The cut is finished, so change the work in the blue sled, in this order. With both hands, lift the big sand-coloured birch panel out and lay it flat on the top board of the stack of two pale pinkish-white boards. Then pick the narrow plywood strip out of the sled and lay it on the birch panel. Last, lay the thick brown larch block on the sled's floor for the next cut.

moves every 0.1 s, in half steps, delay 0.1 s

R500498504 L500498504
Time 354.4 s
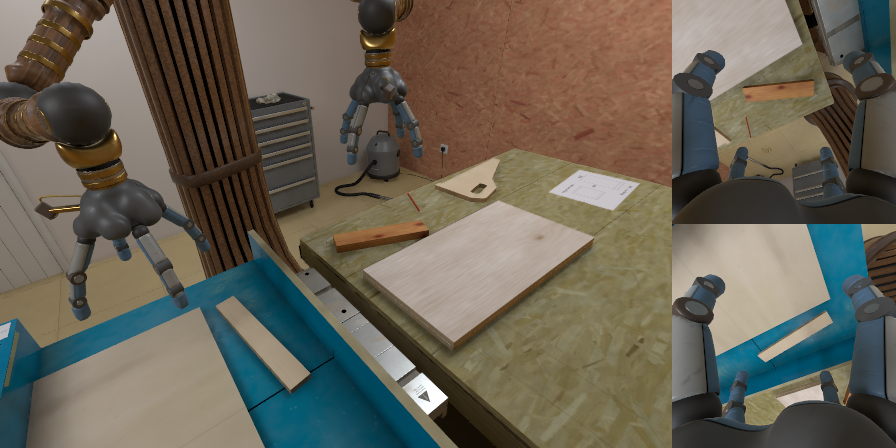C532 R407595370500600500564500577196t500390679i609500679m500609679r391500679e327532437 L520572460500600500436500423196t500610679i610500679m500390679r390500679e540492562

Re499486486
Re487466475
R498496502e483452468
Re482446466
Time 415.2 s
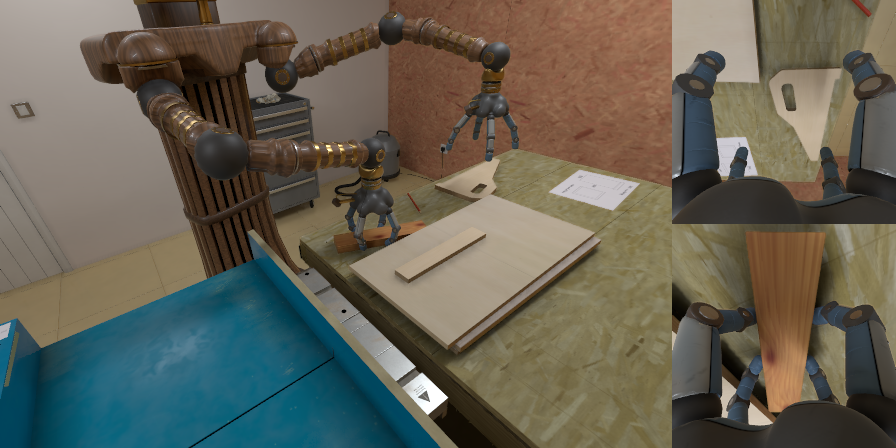C532 R517656480500600500555500584093t500444678i557503678m503556678r445497678e432559425 L620608542500600500401500515196t500610679i609500679m500390679r390500679e549515616

Rt500523492i465490487m492470489r530509489
Ri467486488m490471490r528513490
R498496500i467485488m489471490r528514490
Ri467483488
Ri467482488m488471490r528515490
R496496502i467481487m487471489r529516489
R489496509i467480487r529517489
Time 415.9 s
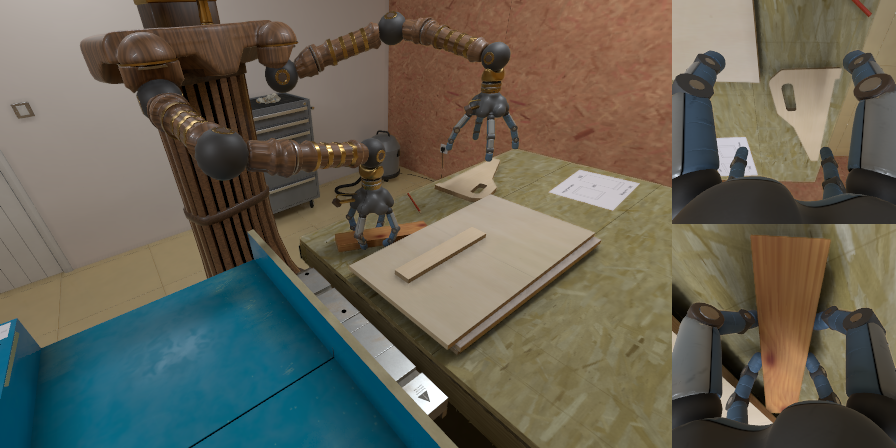C532 R517656480500600500555500583085t500447677i553507677m506551677r449493676e432559425 L620608542500600500401500515196t500610679i609500679m500390679r390500679e549514616

R484496518i467479487m486471489r529518489
R480498524i467477487m485471489r529519489
R481496526
R486492518i467475487m484471489r529521489
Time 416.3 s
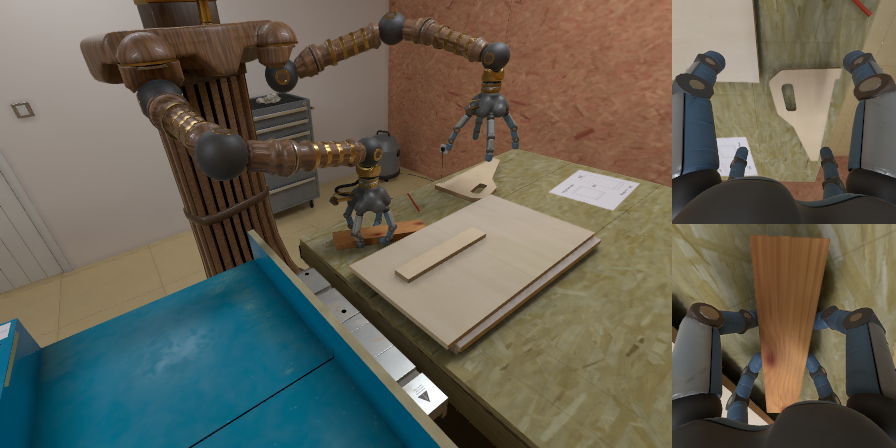C532 R514656484500600500555500583085t500447677i553506677m506551677r449494676e432560425 L620608542500600500401500515196t500610679i609500679m500390679r390500679e549514616

R491484507
R494466503i467474486m483471489r529522488
R498454500m482471489r529523488e502472498
R498460500e504474500
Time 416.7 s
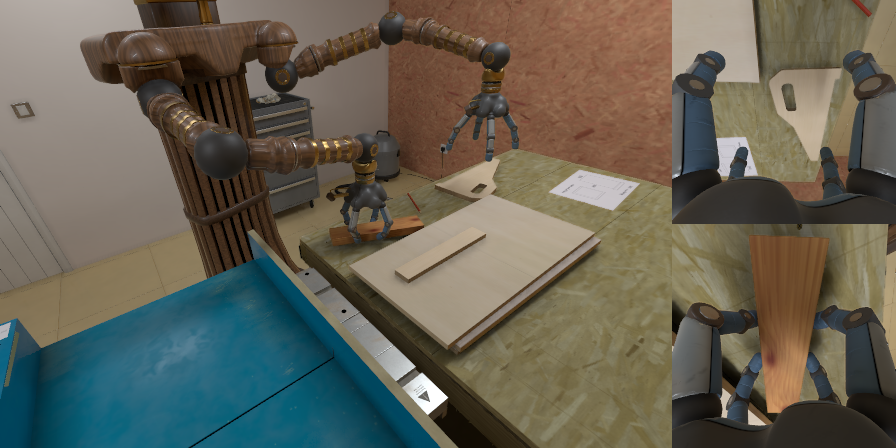C532 R513652486500600500555500583085t500447677i554506677m507551677r449494677e432558424 L620608542500600500401500515196t500610679i609500679m500390679r390500679e549515616

R498474500m480471489r529524488e504488502
R496486500m480471488r529525487e502500502
hold
Rt501522493m479470488r530525487
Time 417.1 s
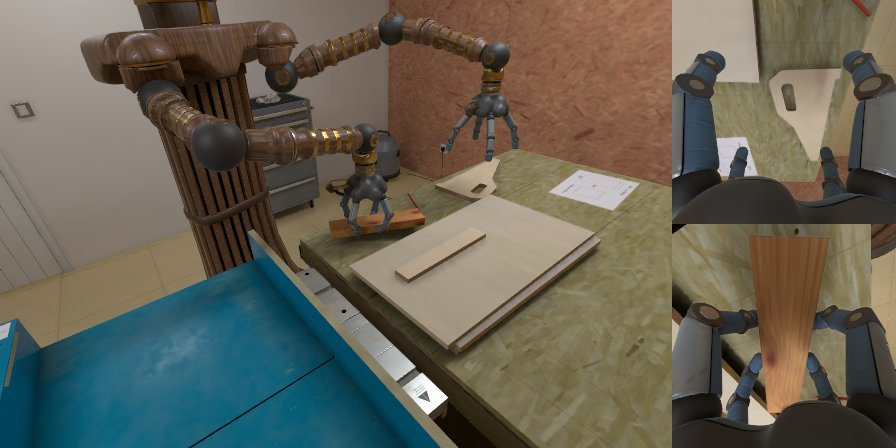C532 R513647486500600500555500583085t500447677i554506677m506551677r449495677e432554424 L620608542500600500401500515196t500610679i609500679m500390679r390500679e549515616

hold
R498496500t501522492m477470487
R498492500
R496486498
R491470489500502498500t501522492m476470487
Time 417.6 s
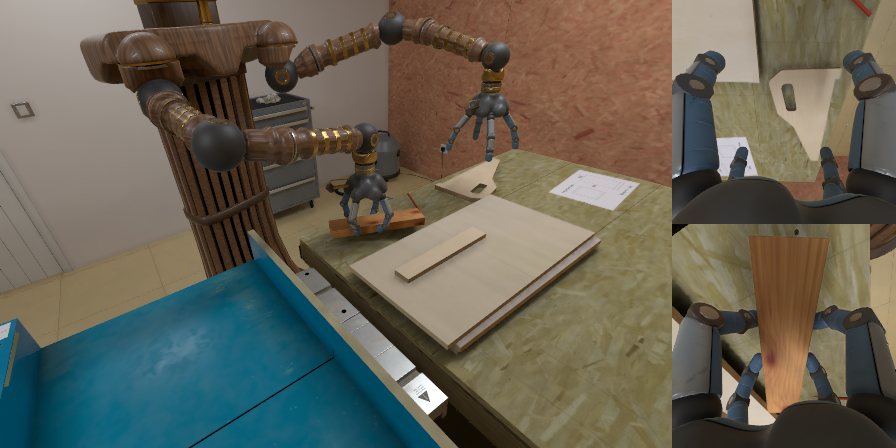C532 R513646486499600500555500583085t500447677i554506677m506551677r449495677e432554424 L620608542500600500401500515196t500610679i609500679m500390679r390500679e549515616

R484452478500506498500
R472434461500512500500t501522492m475470487
R460426448500514500500e452458467
R453428435500516500500e440456462 Le505512489
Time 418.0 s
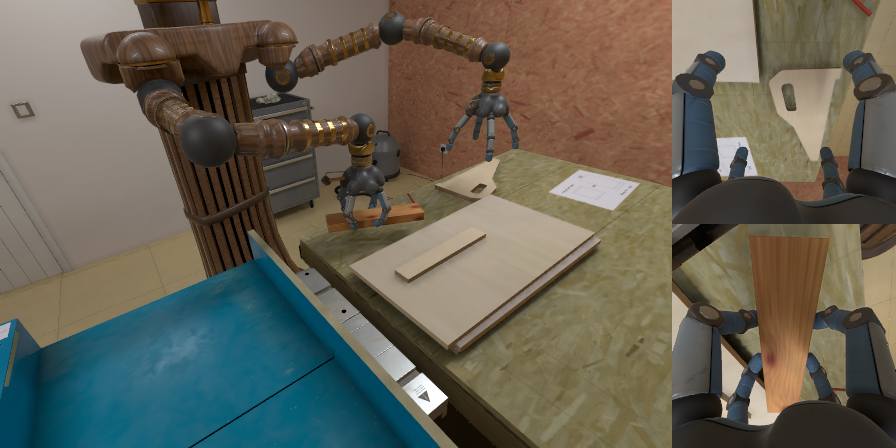C532 R510637481500600500559500581085t500447677i554506677m506551677r449495677e427549420 L620608542500600500401500515196t500610679i609500679m500390679r390500679e549514616

R450434429500518500500e436462464
R446448423500522500500e426472463
R443460419500522500500e422480466 Le503506486
R441476416500522500500t501522493m474470487e422490470
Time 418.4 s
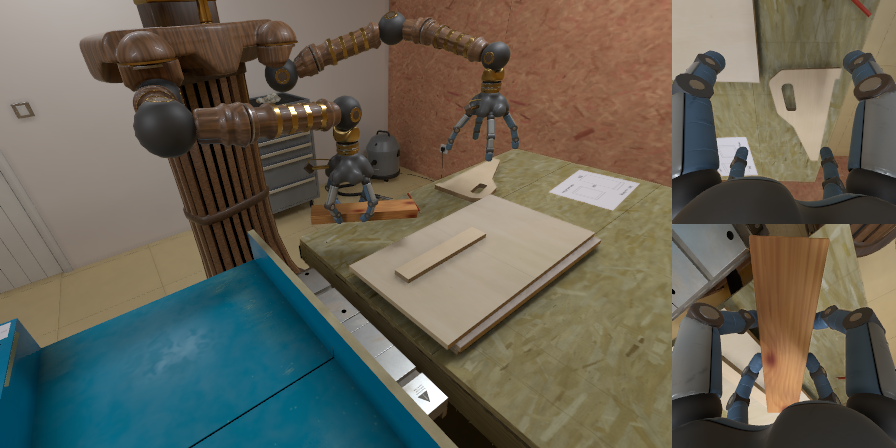C532 R499623466500600500570500572085t500447677i554506677m506551677r449495677e411540411 L620608542500600500401500515196t500610679i609500679m500390679r390500679e549515617

R441488414500522500500t501522493e421496472
R441496412500524500500t501522492e421500476
R441498414500524500500t501522492e422500480
R439498414500522500500t501522492e422500484
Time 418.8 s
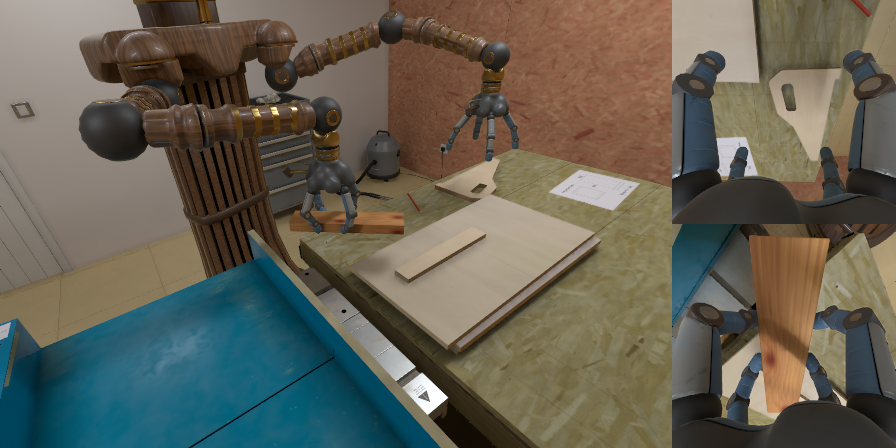C532 R487620448500600500581500559085t500447677i554506677m506551677r449495677e392538405 L620608542500600500401500515196t500610679i609500679m500390679r390500679e549514616

R439496414500522500500t501522493e422496488
R439498414500524500500t501522493r530525487e427498492
R441498414500524500500t501522492e433500495
R441496414498522500500t501522492e433500497
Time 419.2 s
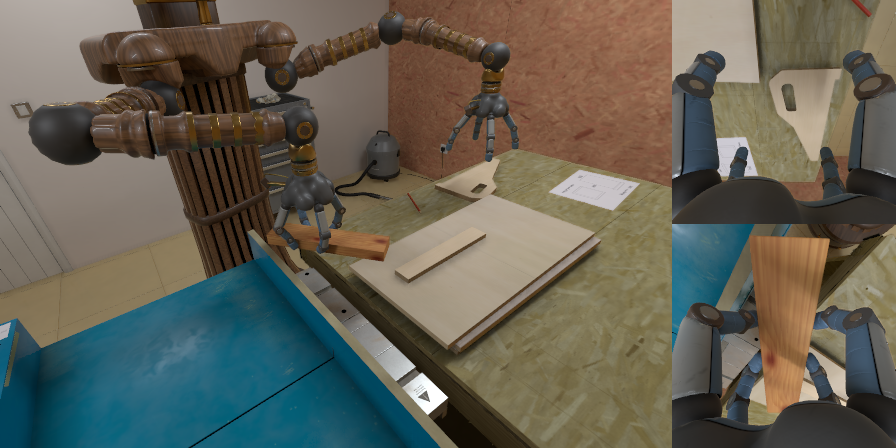C532 R474621429500600501590500544085t500447677i554506677m506551677r449495677e373538402 L620608542500600500401500515196t500610679i609500679m500390679r390500679e549514616

R441498416498522500500t501522493e436504499
R441498416500522500500t501522493i466474486e442500502
R441498416500524500500t501522493r529525488e446498504
R439496416498524500500t501522493e448500505
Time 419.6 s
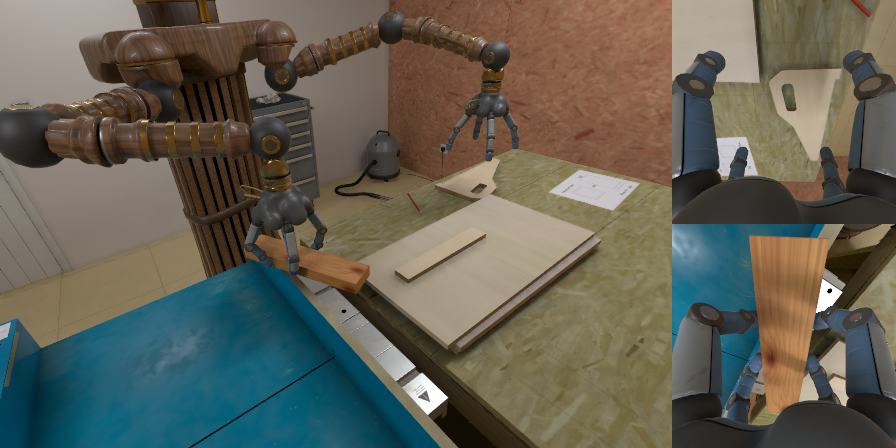C532 R461621410500600501596500528085t500447677i554506677m506551677r449495677e357537402 L620608541500600500401500515196t500610679i609500679m500390679r390500679e549514616

R441496416498522500500t502522492e452502505
R441504416498522500500t502522492i467474486e458508504
R441508416498524500500t502522492m475471487e460506506
R441524420498522500500t502522492e466520506
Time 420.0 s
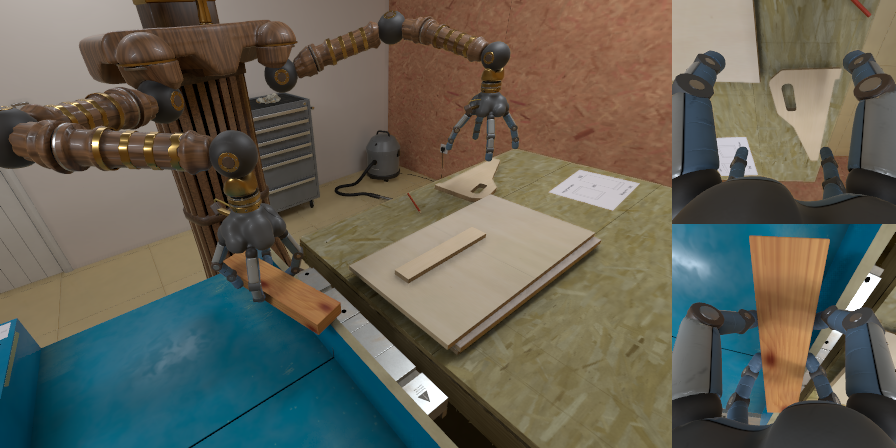C532 R448621391500600501599500510085t500447677i553506677m506551677r449495677e345538403 L620607541500600500401500515196t500610679i609500679m500390679r390500679e549514616

R446536421498520500500t502522492e474526505
R450550427498520500500t502522492m475470487e486532501
R453560435498520500500t502522492e488540501
R460566444498516498500t502522492e496538500
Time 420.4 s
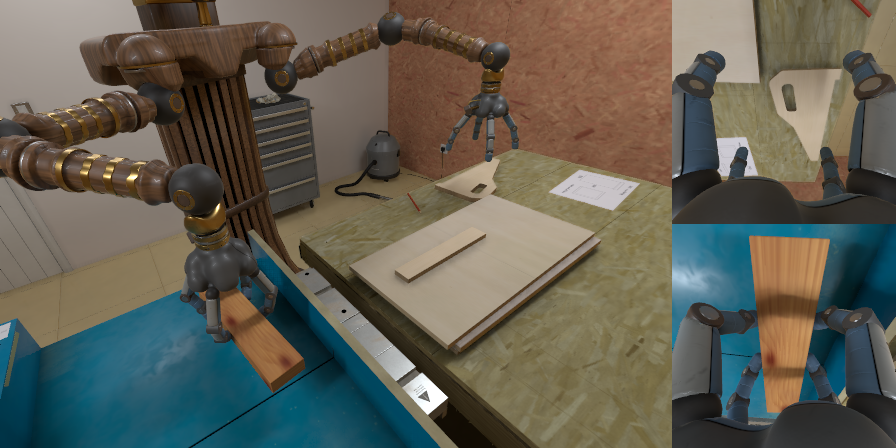C532 R436629373500600501600501494085t500447677i553506677m506551677r449495677e338543404 L620608541500600500401500515196t500610679i609500679m500390679r390500679e549515616

R467572453498512498500t502522492e502546500
R481558472498508500500t502522492r530525487e508536499
R489546491498504500500t502522492e508526499
R498528500t502522492
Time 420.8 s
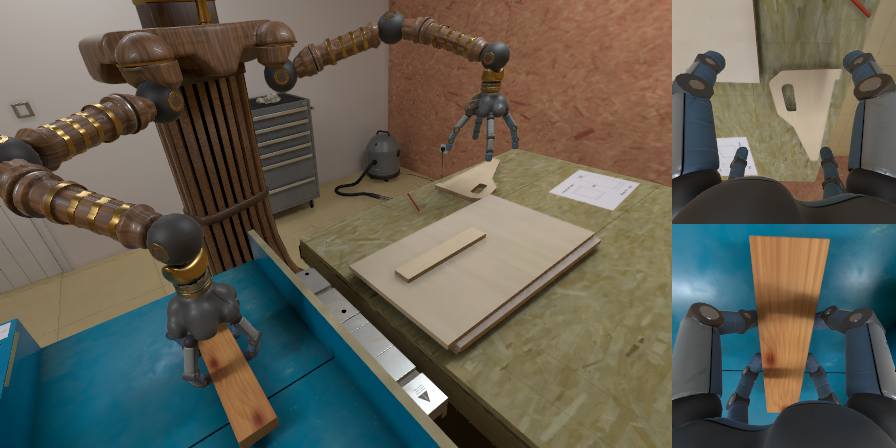C532 R429644363500600501599500484085t500447677i553506677m506551677r449495677e336551405 L620608541500600500401500515196t500610679i609500679m500390679r390500679e549514616

R500518502t502522492
R500510504t502522492
R498504502t502522492
R498500502t502522492
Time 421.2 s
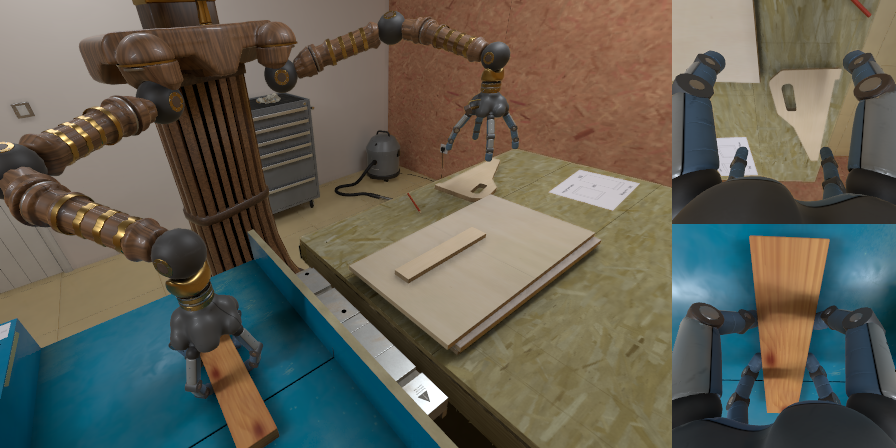C532 R429650362500600500599500484085t500447677i553506677m506551677r449495677e336554405 L620608541500600500401500515196t500610679i609500679m500390679r390500679e549514616

Rt502522492
Rt502522492
Rt502522492
R500500502t501517495i472482490m483475491r524517491
Rt500506498i491496498m496492498r508504498
Rt500499500i501500500m500501500r499500500
R498500502t500499500
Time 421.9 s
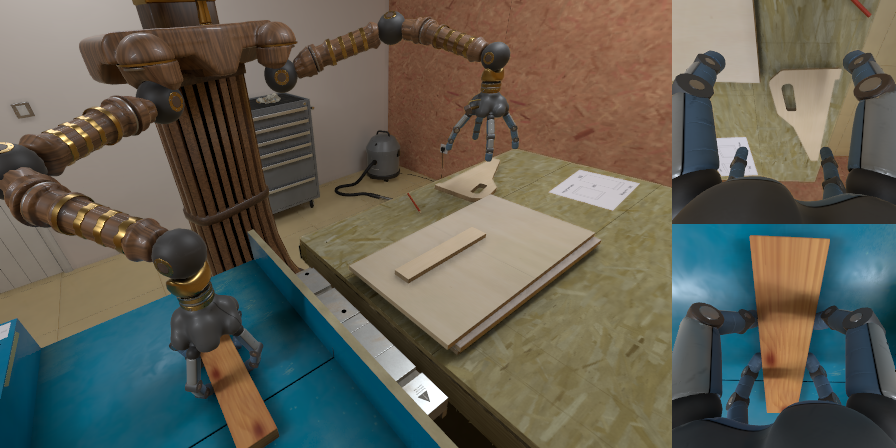C532 R429650362500600500599500484086t500446677i554507677m506551677r449494677e336554405 L620608541500600500401500515196t500610679i609500679m500390679r390500679e549514616

Rt500498500i501498500m499502500r498502500
Rt500498500i502498500m499502500r498502500
Rt500494501i506497501m498508501r492503501
Rt500491501i509495501m495511501r489505501
Ri509493501m495509501r489506502
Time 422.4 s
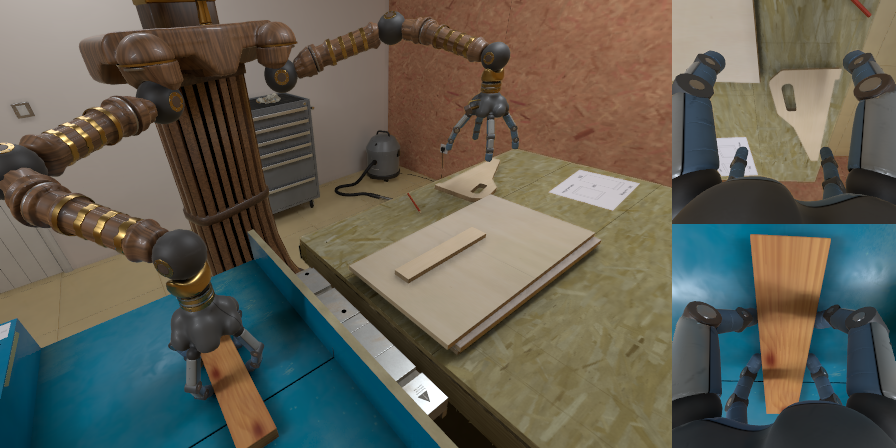C532 R429650362500600500599500484094t500442678i558507677m506556677r445494677e336554405 L620608541500600500401500515196t500610679i609500679m500390679r390500679e549515616

Rt500497501i504495501m496505501r495504501
Rt500498501i503498501m498503501r497502501
R498494502t500493500i507499500m499508500r492501500
R498486502t500488500i512500500m499513500r487500500
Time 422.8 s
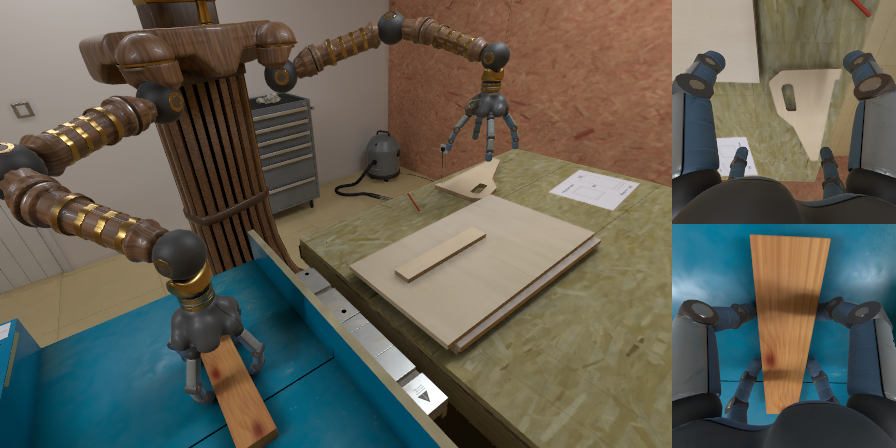C532 R429650362500600500599500484110t500435679i566500679m501565679r435500679e336554405 L620608541500600500401500515196t500610679i609500679m500390679r390500679e549514616

R498466502t500488500i512500500m499513500r487500500
R500446502m500508500r492500500
R500422502e504458498
R500406502m500501500e504448498 Le503506490
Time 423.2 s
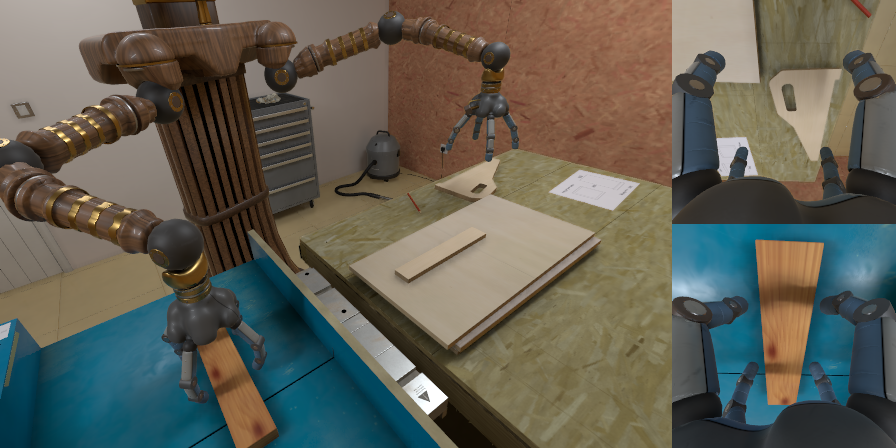C532 R429644362500600500599500484136t500422679i578500679m500578679r422500679e335551405 L620608541500600500401500515196t500610679i609500679m500390679r390500679e549514616

R498398502e504444500
R498402502
R498412500
R498432502
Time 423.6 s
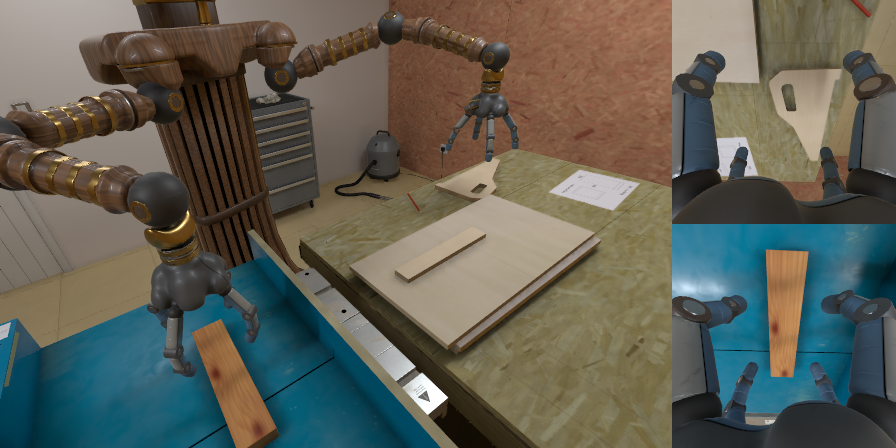C532 R429623362500600500599500484138t500421679i579500679m500579679r421500679e334539406 L620608541500600500401500515196t500610679i609500679m500390679r390500679e549514616

R500458502
R500480502
hold
R498498500
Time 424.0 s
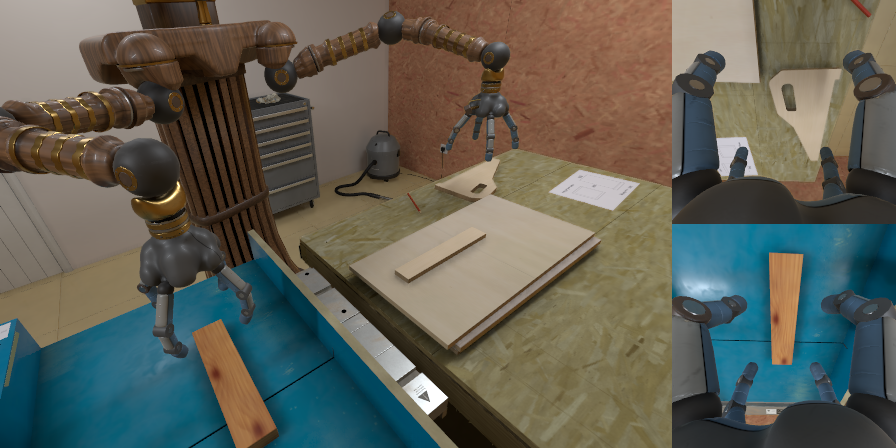C532 R429613363500600500599500484138t500421679i579500679m500579679r421500679e334535406 L620608541500600500401500515196t500610679i609500679m500390679r390500679e549514616

hold
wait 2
R498498502
R498498504
hold
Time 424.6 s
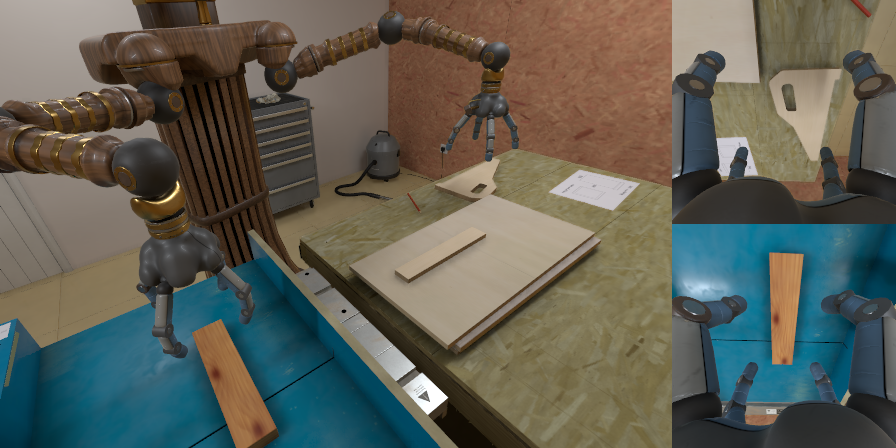C532 R429613362500600500599500484138t500421679i579500679m500579679r421500679e334535406 L620608541500600500401500515196t500610679i609500679m500390679r390500679e549514616

hold
hold
hold
hold
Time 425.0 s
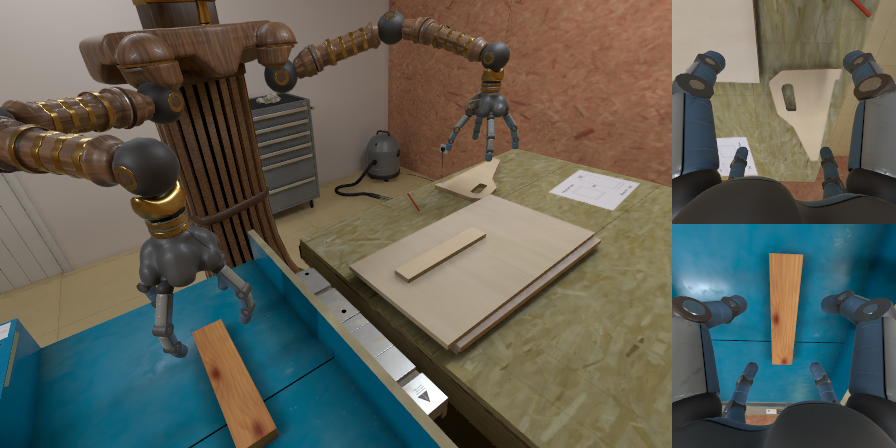C532 R429613363500600500599500484138t500421679i579500679m500579679r421500679e334535406 L620608541500600500401500515196t500610679i609500679m500390679r390500679e549514616

hold
hold
hold
